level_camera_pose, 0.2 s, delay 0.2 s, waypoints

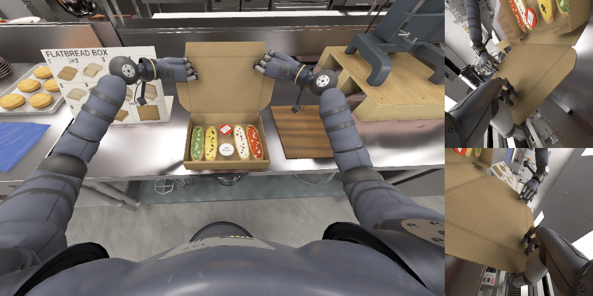R 162 309 579, -20 23 95, -96 -23 -14, 31, tips 17 15 108, 16 78 107, 6 44 74, -10 40 67, -21 39 60. L -142 319 571, 18 25 95, -96 -18 23, 31, tips 16 -15 108, 16 -78 107, 6 -44 74, -10 -40 66, -22 -39 60. Base. Head -4 57. Camera 538, 0 84 55, 100 0 0
R540577395480523595404477486031t500500500i500500500m500500500r500500500l500500500 L465580393518525595404482523031t500500500i500500500m500500500r500500500l500500500 B500500500 E500500

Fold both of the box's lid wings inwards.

R540578392503544590400493507030t499501499i499500501m500500499r500499499l500500499 L466578390492530595402483497030t499499499i499500501
